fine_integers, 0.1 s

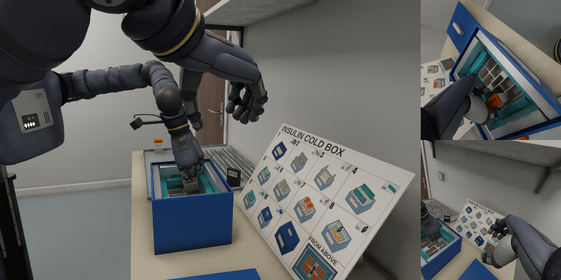R 685 -309 370, -5 47 -88, 78 57 26, 44, tips 15 17 124, 21 76 125, 4 76 125, -13 76 121, -27 79 109. L 573 15 133, 9 57 -82, -40 77 50, 12, tips 15 -28 124, 15 -66 126, 7 -45 62, -10 -42 56, -22 -42 51. Base. Camera 723 -671 435, -12 95 -27, 99 13 2
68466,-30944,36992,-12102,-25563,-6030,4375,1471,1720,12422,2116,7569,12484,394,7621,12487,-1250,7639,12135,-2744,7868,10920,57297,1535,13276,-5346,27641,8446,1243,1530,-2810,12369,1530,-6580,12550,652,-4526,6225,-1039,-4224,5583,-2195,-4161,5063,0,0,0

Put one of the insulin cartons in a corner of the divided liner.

68480,-30946,36980,-12078,-25576,-6040,4332,1471,1757,12365,2120,7574,12481,396,7563,12493,-1245,7672,12119,-2732,7897,10923,57276,1465,12802,-5383,27835,8101,0,1612,-3617,12155,1655,-5615,12315,654,-4448,6277,-1062,-4247,5568,-2122,-4081,5127,-8,0,0
